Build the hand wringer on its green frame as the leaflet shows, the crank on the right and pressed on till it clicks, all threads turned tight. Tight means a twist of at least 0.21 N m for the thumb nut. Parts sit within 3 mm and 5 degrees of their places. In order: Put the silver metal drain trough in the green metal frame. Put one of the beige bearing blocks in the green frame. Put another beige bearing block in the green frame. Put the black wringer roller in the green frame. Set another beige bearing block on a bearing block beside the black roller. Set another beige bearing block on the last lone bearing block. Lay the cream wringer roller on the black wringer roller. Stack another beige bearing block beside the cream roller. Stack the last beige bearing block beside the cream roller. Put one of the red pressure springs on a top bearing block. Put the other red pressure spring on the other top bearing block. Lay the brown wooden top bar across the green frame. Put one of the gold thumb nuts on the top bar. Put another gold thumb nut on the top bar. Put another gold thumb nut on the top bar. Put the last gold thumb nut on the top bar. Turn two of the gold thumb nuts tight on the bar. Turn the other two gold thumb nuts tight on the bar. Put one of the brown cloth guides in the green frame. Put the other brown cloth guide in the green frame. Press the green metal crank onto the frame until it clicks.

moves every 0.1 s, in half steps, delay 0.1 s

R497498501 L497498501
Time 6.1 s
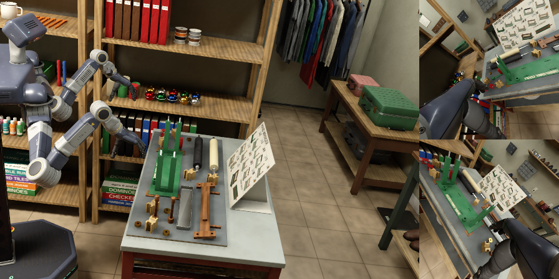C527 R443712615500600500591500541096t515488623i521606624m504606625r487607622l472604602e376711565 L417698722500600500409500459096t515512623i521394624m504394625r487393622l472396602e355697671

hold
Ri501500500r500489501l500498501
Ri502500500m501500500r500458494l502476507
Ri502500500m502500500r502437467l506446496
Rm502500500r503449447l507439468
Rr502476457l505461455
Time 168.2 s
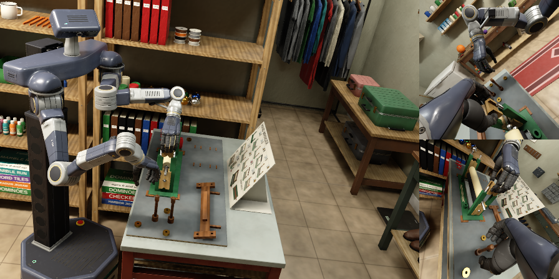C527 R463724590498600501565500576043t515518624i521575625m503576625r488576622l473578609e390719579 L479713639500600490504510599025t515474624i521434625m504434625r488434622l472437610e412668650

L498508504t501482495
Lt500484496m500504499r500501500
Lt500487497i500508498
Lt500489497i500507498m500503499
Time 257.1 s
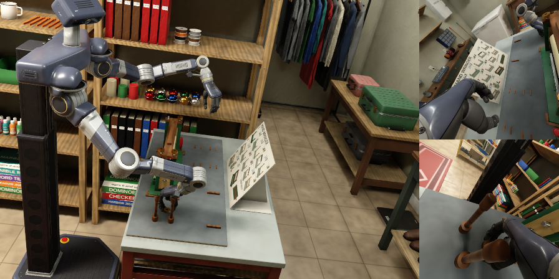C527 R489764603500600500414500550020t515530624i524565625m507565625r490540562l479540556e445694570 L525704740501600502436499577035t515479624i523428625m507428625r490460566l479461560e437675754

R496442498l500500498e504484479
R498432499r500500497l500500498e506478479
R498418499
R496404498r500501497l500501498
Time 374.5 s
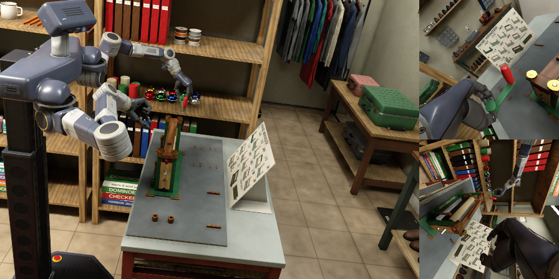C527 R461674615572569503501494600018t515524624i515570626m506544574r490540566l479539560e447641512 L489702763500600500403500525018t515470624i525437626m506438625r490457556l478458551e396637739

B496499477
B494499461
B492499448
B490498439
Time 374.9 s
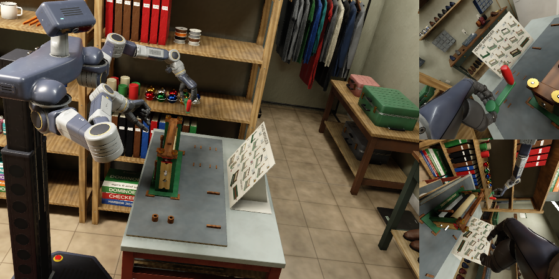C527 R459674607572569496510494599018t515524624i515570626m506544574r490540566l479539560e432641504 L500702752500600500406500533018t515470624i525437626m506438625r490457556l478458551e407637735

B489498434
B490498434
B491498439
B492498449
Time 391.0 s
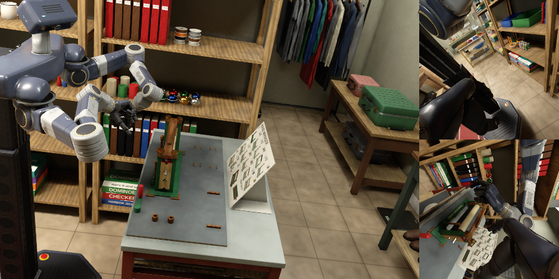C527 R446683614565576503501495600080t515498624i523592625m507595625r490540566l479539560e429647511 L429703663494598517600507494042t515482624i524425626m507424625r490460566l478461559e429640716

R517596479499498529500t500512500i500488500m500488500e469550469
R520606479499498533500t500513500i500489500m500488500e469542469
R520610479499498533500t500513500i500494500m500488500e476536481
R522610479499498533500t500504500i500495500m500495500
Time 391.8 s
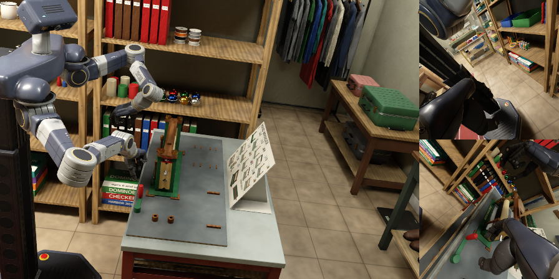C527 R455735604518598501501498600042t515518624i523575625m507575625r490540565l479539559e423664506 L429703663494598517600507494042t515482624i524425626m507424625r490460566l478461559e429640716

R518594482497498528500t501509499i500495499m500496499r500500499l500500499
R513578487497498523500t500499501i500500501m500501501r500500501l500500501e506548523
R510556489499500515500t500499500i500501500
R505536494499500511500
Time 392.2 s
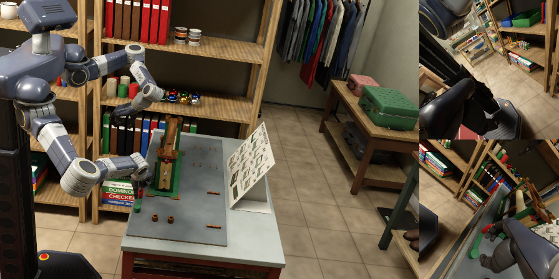C527 R458750601503600500500500600040t515520624i523574625m507575625r490540566l478539560e424675510 L429703663494598517600507494042t515482624i524425626m507424625r490460566l478461559e429640716

R502516496
hold
hold
hold
hold
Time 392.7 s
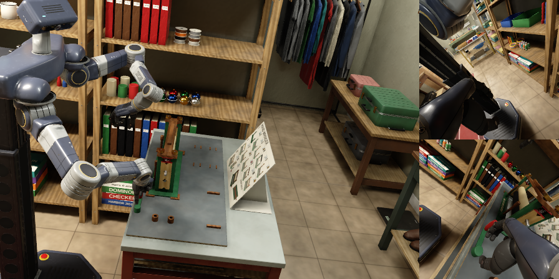C527 R458753601500600500500500600042t515518624i523575625m507575625r490540566l478539560e424677511 L429703663494598517600507494042t515482624i524425626m507424625r490460566l478461559e429640716

R497500501
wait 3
R498514499
R501530498500498500500
R501542498
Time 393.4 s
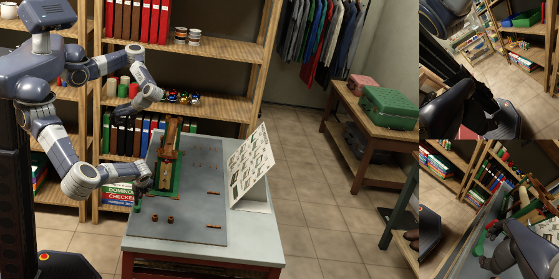C527 R458757601500600500499500600042t515518624i523575625m507575625r490540566l478539560e423679512 L429703663494598517600507494042t515482624i524425626m507424625r490460566l478461559e429640716

R498544499e498524513
R497536501e499518511
R497526501t500504500i500497500m500495500e497516510
R498514499t500505500i500496500e499510506
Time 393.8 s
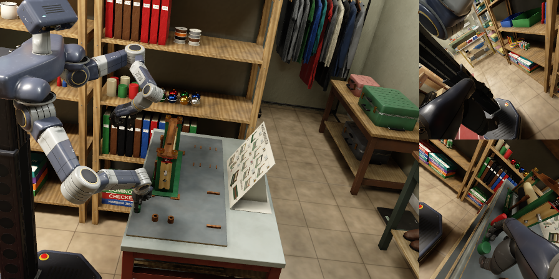C527 R458764601500600500499500600041t515519624i523575625m507575626r490540566l478539560e423684515 L429703663494598517600507494042t515482624i524425626m507424625r490460566l478461559e429640716

Ri500496500m500495500
R498500499t500504500i500496500m500495500
Rt500503500i500496500m500495500
Rt500503500i500496500m500495500
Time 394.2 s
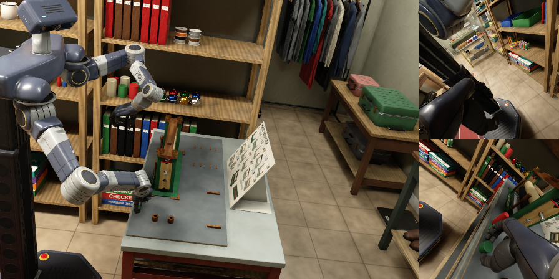C527 R458765601500600500499500600029t515524624i523569625m507568626r490540566l478539560e423684515 L429703663494598517600507494042t515482624i524425626m507424625r490460566l478461559e429640716

Rt500503500i500496500m500494500
Rt500504500i500496500m500494500
Ri500496500m500494500
Rt500499500i500496500m500500499
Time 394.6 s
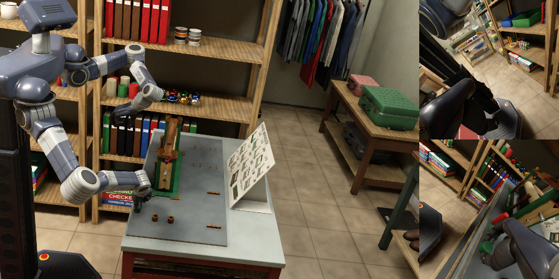C527 R458765601500600500499500600023t515526625i523564625m507564626r490540566l478539560e423684515 L429703663494598517600507494042t515482624i524425626m507424625r490460566l478461559e429640716

R498500499i500496500
Rt500506499i500499500m499495498
Rt501517496i499494498m499489497r500500498l501500498
Rt502522494i499491497m499487496r500500497
R498496499i499491497l501500497
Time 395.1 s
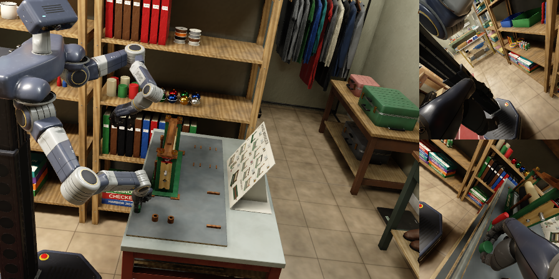C527 R458765601500600500499500600020t516528624i523562625m506562626r490540565l479539559e423684515 L429703663494598517600507494042t515482624i524425626m507424625r490460566l478461559e429640716

R498476499t501521493i499490497m500488495r500500497l501500497
R498454499t501521493r500500497
R497438501m500487494r500500497l501500497e509464487
R497428501m499486494r500500497e511458487
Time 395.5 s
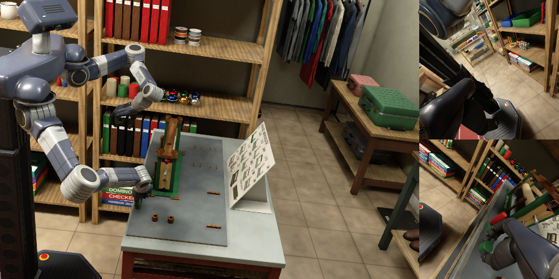C527 R458757600500600500499500600019t515529624i524562625m507563626r490540561l480539555e424679512 L429703663494598517600507494042t515482624i524425626m507424625r490460566l478461559e429640716

R499432502500504500500t502523492i498489496m499485493l500500498e510458489
R501446503497510501500t502526491i497488495m499483492r500501497l500500498
R503468504490518502500t502527490i497487495l500501498
R505488507486528502500
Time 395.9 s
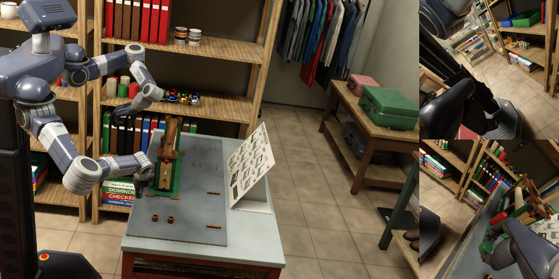C527 R459745601500600496507504600019t515529624i523562625m507563626r491540558l479539553e427669511 L429703663494598517600507494042t515482624i524425626m507424625r490460566l478461559e429640716

R508496511483538503500t503527490r499501499l500501499
R512494513479546505500
R513494513478552509500e545456549
R516496513477554511500i498488496m498482491r500501499l500501499
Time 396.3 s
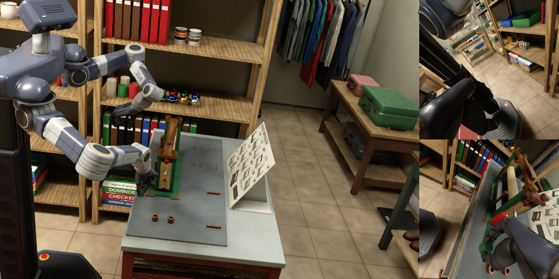C527 R461745603491598481539521590019t515529624i523562625m508563626r490541557l479540552e436659519 L429703663494598517600507494042t515482624i524425626m507424625r490460566l478461559e429640716

R517496511478554513500
R515496510479552514500
R516496508481552515500r500502499l500501500
R517496506484554519500e523492552
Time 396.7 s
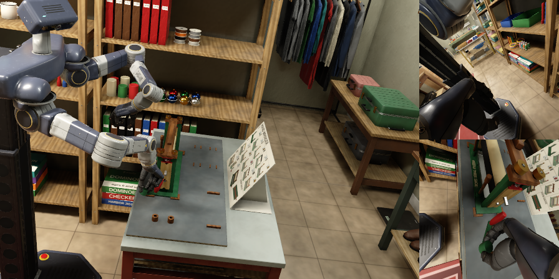C527 R465744604471592473567540563019t515529624i524562625m508563626r490542556l478541551e442657531 L429703663494598517600507494042t515482624i524425626m507424625r490460566l478461559e429640716

R517496506485552521500e519498547
R517496506487552522500e514508543
R515498505490552524500e512512539
R516498504493552523500
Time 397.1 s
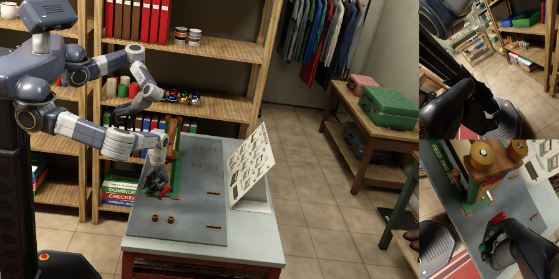C527 R468743606442580484576560523019t515529624i524562625m508563626r490543556l478542551e446658541 L429703663494598517600507494042t515482624i524425626m507424625r490460566l478461559e429640716

R517496502495552524500
R515496501496552525500
R513498500499550524500
R513498500502550523500e502518514
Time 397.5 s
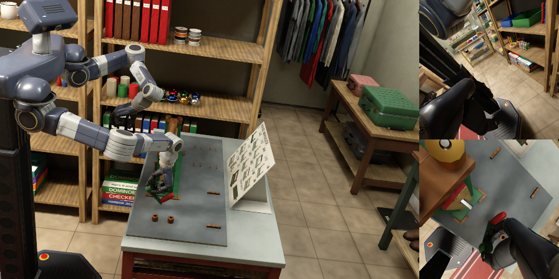C527 R471743608427568505568573496019t515529624i524562625m508563626r490543556l478542551e446663545 L429703663494598517600507494042t515482624i524425626m507424625r490460566l478461559e429640716

R513498500505552525500
R512498499508552524500
R512500499511552523500
R512500499512552521500t504527490m498481490
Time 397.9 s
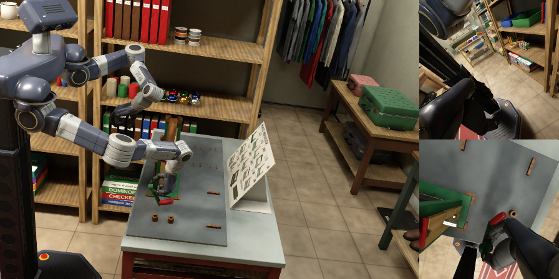C527 R474742609424552540546586477019t515529624i524562625m508563626r490543556l478542551e445668544 L429703663494598517600507494042t515482624i524425626m507424625r490460566l478461559e429640716

R510498498514552521500e485524472
R507498499517552520500e483526467
R507500499520552519500
R504500500521552515500
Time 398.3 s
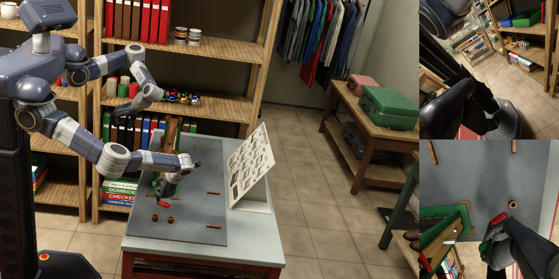C527 R478742611444531577518595475019t517529624i524562625m508562626r490543556l478542551e440675536 L429703663494598517600507494042t515482624i524425626m507424625r490460566l478461559e429640716

R504498500522552513500e463534448
R505498503523552512500
R503500504522550509500
R503498504524548505500
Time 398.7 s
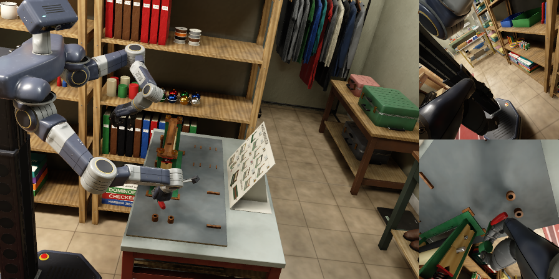C527 R480741612473514595504599487019t517529624i524562625m508562626r490543556l478542551e430683524 L429703663494598517600507494042t515482624i524425626m507424625r490460566l478461559e429640716

R503498504521542504500
R501498507515532501500e465528480
R499500520511520501500
R498500530506512501500
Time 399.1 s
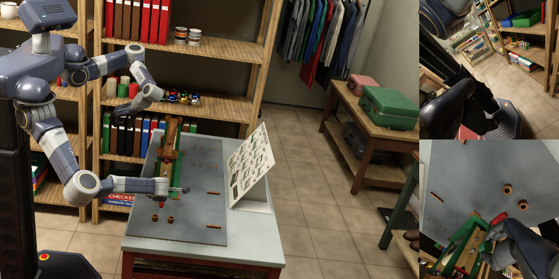C527 R482741615498501600500600499019t517529624i524562625m508562626r490543556l478542551e422691519 L429703663494598517600507494042t515482624i524425626m507424625r490460566l478461559e429640716

R499498538
R498498535t501527490i498489496
R497498519
hold
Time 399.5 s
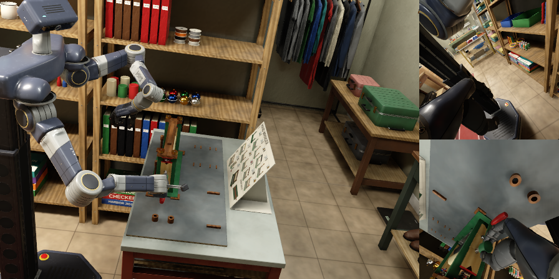C527 R482741622500500600500600500019t517529624i524562625m508562626r490543556l478542551e424692522 L429703663494598517600507494042t515482624i524425626m507424625r490460566l478461559e429640716

hold
hold
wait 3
R497498501
R499498502499500502500
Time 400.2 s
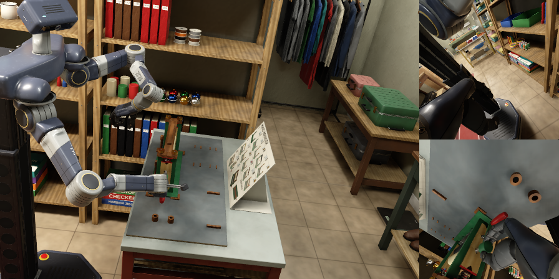C527 R482741622500500600500600500019t517529624i524562625m508562626r490543556l478542551e424691522 L429703663494598517600507494042t515482624i524425626m507424625r490460566l478461559e429640716

R498498504496500503500
R500498504496498503500
R499498506
R499498506497500501500
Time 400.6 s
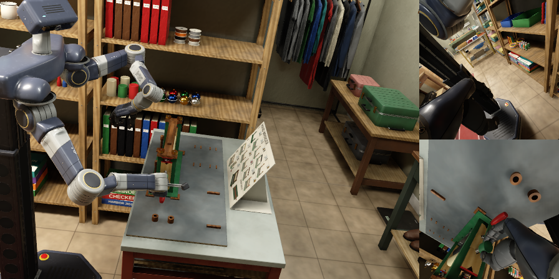C527 R482741622499502600498600498019t517529624i524562625m508562626r490543556l478542551e425690523 L429703663494598517600507494042t515482624i524425626m507424625r490460566l478461559e429640716

R499498506497500501500
R498498508
R497498510e510494507
R496498512
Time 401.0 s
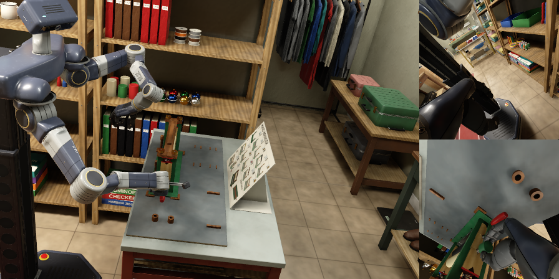C527 R483741624499503600498600497019t517529624i524562625m508562626r490543556l478542551e427689524 L429703663494598517600507494042t515482624i524425626m507424625r490460566l478461559e429640716

R497498510t500527490m497481490
R497498510
R497498510
R496498512
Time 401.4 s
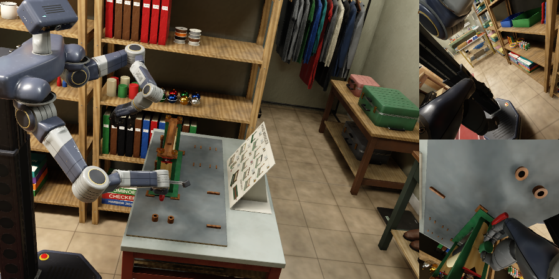C527 R483741626499503600498600497018t516529624i523562625m503562625r490543556l478542551e428689525 L429703663494598517600507494042t515482624i524425626m507424625r490460566l478461559e429640716

R497498510
hold
hold
hold
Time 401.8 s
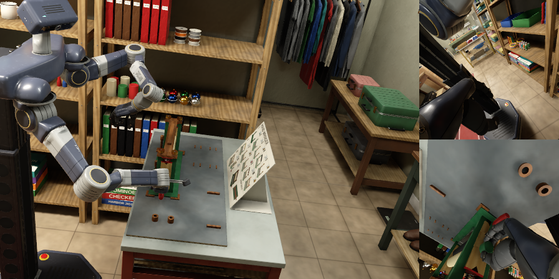C527 R483741628499503600498600497018t516529624i523562625m503561625r490543556l478542551e428689526 L429703663494598517600507494042t515482624i524425626m507424625r490460566l478461559e429640716

R497498501t501530488i499488496m502481490
R497498505t500531487i499487495
R497498510m502480489
R498498513
R496498516
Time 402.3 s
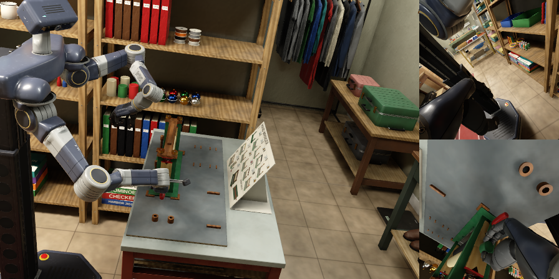C527 R483741629499503600498600497018t514529624i524561625m508563625r490543556l478542551e429689527 L429703663494598517600507494042t515482624i524425626m507424625r490460566l478461559e429640716

R498496517t503532487i497490497
R498496521
R498496526
R496496530
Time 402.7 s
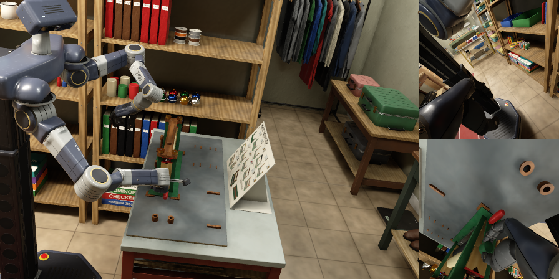C527 R483741629499503600497600497018t514528624i524560624m510562625r490543556l478542551e429689528 L429703662494598517600507494042t515482624i524425626m507424625r490460566l478461559e429640716

R496496534t505534486i497488495m496483493
R496496538
R495496542
R493496546
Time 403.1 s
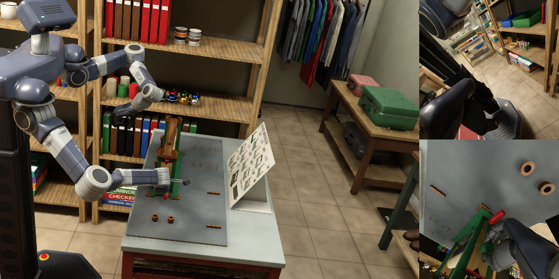C527 R483741630499504600497600496018t513527624i523558623m507561624r490543556l478542551e430689529 L429703662494598517600507494042t515482624i524425626m507424625r490460566l478461559e429640716

R497498505500500500500 B500500500
R497498505
hold
hold
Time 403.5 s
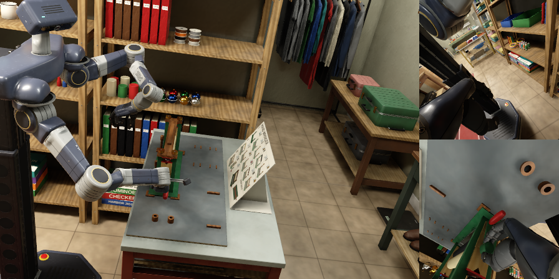C527 R483741630499505600497600495018t514527624i523559624m507561624r490543556l478542551e429689528 L428703663494598517600507494042t515482624i524425626m507424625r490460566l478461559e429640717

hold
hold
R497498505
R498498499
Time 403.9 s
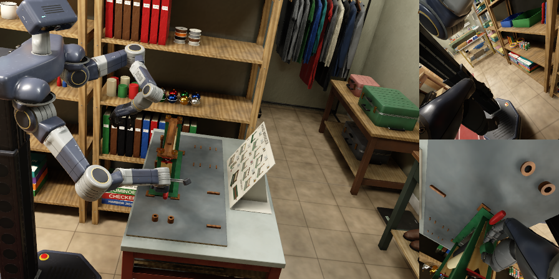C527 R483741630499504600497600496018t514527624i523559624m507561624r490543556l478542551e429689528 L429703663494598517600507494042t515482624i524425626m507424625r490460566l478461559e429640716

R498500495
R497500492
R498500490
hold
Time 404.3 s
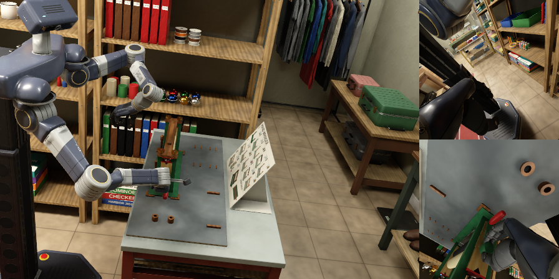C527 R483741629499504600497600496018t515528624i523559624m507562625r490543556l478542551e429690527 L429703663494598517600507494042t515482624i524425626m507424625r490460566l478461559e429640716

Ri498488495m498482492
hold
hold
hold
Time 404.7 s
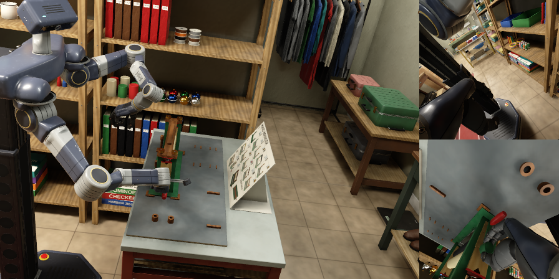C527 R483741629499504600497600496018t515528624i523559624m505561625r490543556l478542551e429690527 L429703663494598517600507494042t515482624i524425626m507424625r490460566l478461559e429640716

hold
hold
R497500492499500502500t502534486
hold
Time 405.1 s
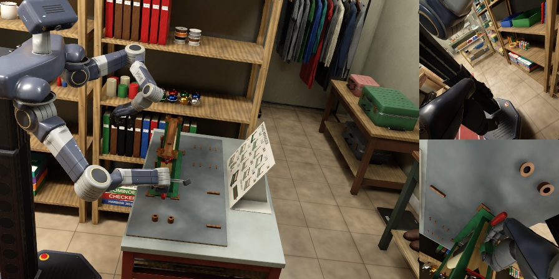C527 R483741629499504600497600496018t515528624i523559624m505561625r490543556l478542551e429690527 L429703663494598517600507494042t515482624i524425626m507424625r490460566l478461559e429640716

R499500493499500502500
R499500493500500504500
hold
R499500493500502504500
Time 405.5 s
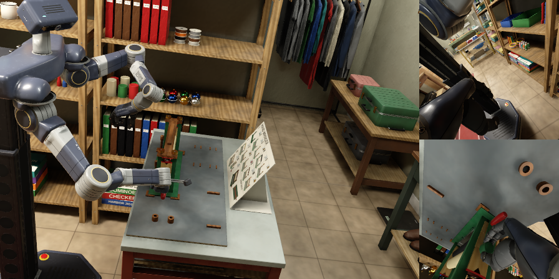C527 R483741629499504600495600496018t515528624i523559624m505561625r490543556l478542551e429689528 L429703663494598517600507494042t515482624i524425626m507424625r490460566l478461559e429640716

Rt501533487
R499500493501500503500
hold
hold
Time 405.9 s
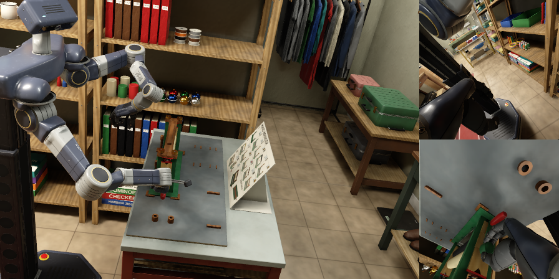C527 R483741629499504600492600496018t514528624i523559624m505561625r490543556l478542551e429689528 L429703663494598517600507494042t515482624i524425626m507424625r490460566l478461559e429640716

hold
R498498499
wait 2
Rt500533487
R498498499
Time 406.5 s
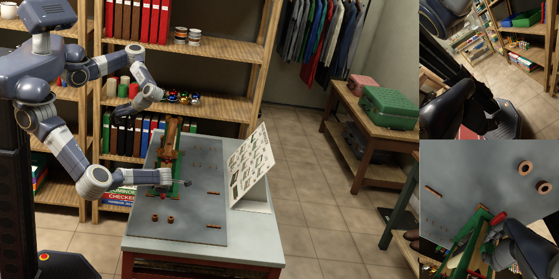C527 R483741629499504600492600496018t514528624i523559624m505561625r490543556l478542551e430689528 L429703663494598517600507494042t515482624i524425626m507424625r490460566l478461559e429640716

hold
hold
hold
Rt501524492i499491497m501487494
Rt500507498i500497499m500496498
